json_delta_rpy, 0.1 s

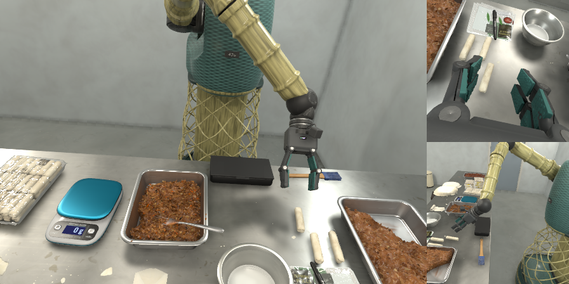R 820 163 109, 71 -4 -71, -9 -100 -3, 62. Camera 1411 -107 598, -84 4 -54, 0 100 8

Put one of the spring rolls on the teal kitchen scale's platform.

{"arm": {"position": {"x": 6.7, "y": 4.8, "z": -6.2}, "rotation": {"roll": -0.1, "pitch": 0.1, "yaw": -0.9}}}
